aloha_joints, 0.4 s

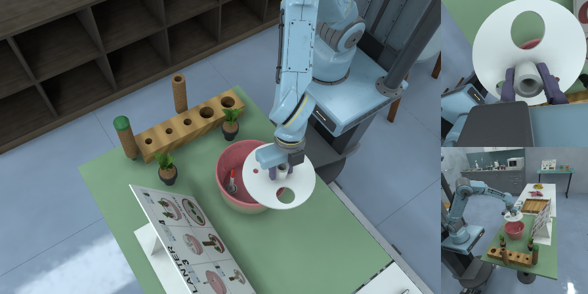R joints 2 33 44 103 -31 49 -44, 499 286 203, 5 25 -97, 98 -20 0, 35. Torso joints 510. Camera 882 530 1011, -30 -41 -86, -83 56 2
[0.030, 0.576, 0.761, 1.797, -0.533, 0.852, -0.774, 0.49, 0.510]

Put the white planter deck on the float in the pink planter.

[0.261, 0.638, 0.915, 1.751, -0.600, 1.069, -1.367, 0.36, 0.510]
